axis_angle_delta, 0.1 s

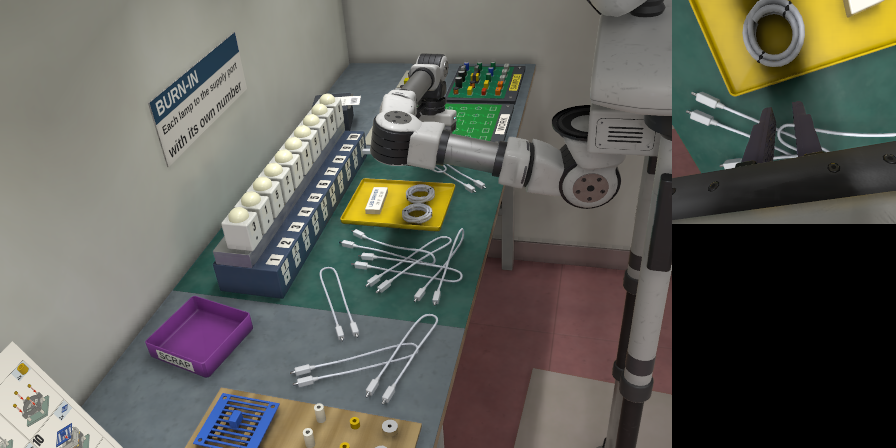R 612 -288 64, 2 18 -98, 100 -6 0, 20. Base. Camera 209 1192 926, 35 -75 -56, -93 -34 -13

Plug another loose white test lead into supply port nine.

position: -3.7 1.4 -0.1; rotation: 0.01 0.03 1.00 17.0; gripper: 1.9
